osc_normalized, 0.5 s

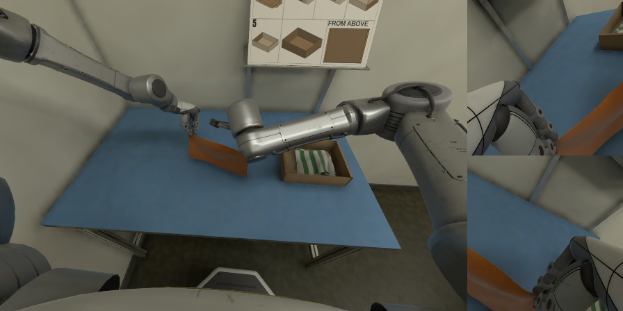R 551 -6 941, -9 3 -100, 93 -35 -9, 0, tips 16 37 133, 24 49 134, 8 49 134, -11 51 132. L 637 212 940, -13 -5 -99, -86 49 9, 0, tips 16 -35 133, 24 -47 133, 7 -48 133, -11 -52 132. Base. Head 5 50. Camera 133 8 1413, 64 5 -77, 9 -100 0

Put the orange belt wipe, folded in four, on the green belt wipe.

[0.239, -0.089, -0.194, 0.000, 0.000, 0.000, 1.00, 0.000, 0.000, 0.000, 0.000, 0.000, 0.000, 0.000, 0.000, 0.000, 0.000, 0.000, 0.000, 0.240, -0.089, -0.196, 0.024, -0.017, -0.004, 1.00, 0.000, 0.000, 0.000, 0.000, 0.000, 0.000, 0.000, 0.000, 0.000, 0.000, 0.000, 0.000, 0.000, 0.000, 0.000, 0.000, 0.000]
